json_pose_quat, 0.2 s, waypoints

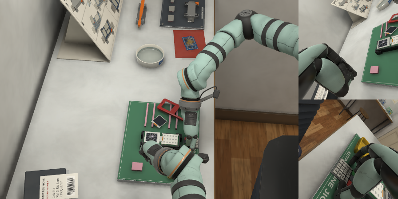R 407 -78 13, 0 0 -100, -14 99 0, 26, tips 13 13 91, 13 65 92, 5 37 59. L 491 105 145, 16 -14 -98, -76 61 -21, 0, tips 18 -36 68, 15 -37 103, 5 -37 63. Base. Camera 343 795 1185, 14 -65 -75, -97 -23 1
{"right": {"position": [0.407, -0.078, 0.013], "rotation": [0.002, 0.071, -0.997, 0.000], "gripper": 0.026, "thumb": [0.013, 0.013, 0.091], "index": [0.013, 0.065, 0.092], "middle": [0.005, 0.037, 0.059]}, "left": {"position": [0.491, 0.105, 0.145], "rotation": [0.043, -0.429, 0.897, -0.097], "gripper": 0.000, "thumb": [0.018, -0.036, 0.068], "index": [0.015, -0.037, 0.103], "middle": [0.005, -0.037, 0.063]}, "base": [0.000, 0.000, 0.000]}

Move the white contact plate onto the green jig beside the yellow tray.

{"right": {"index": [0.013, 0.066, 0.092], "middle": [0.005, 0.037, 0.062]}, "left": {"thumb": [0.018, -0.037, 0.068], "index": [0.015, -0.038, 0.103]}}
